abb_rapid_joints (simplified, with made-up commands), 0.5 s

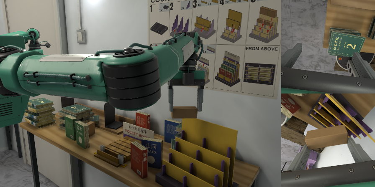R joints 102 81 -92 102 90 -108 -26, 473 -557 1059, -12 -11 -99, 71 -70 -1, 81. L joints 129 85 -113 114 -81 103 -151, 442 490 1096, 1 0 -100, 0 -100 0, 110. Torso joints 629. Base. Camera -147 -945 1283, 70 67 -24, 69 -73 -1
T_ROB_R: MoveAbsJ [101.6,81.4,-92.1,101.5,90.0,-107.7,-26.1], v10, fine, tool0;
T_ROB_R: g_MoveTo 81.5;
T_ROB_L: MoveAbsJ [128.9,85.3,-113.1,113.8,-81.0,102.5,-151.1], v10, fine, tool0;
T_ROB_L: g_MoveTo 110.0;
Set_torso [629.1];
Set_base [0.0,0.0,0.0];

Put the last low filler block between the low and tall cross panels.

T_ROB_R: MoveAbsJ [97.1,81.8,-90.8,98.6,94.6,-104.3,11.6], v60, fine, tool0;
T_ROB_R: g_MoveTo 75.6;
Set_base [0.2,-0.1,0.0];
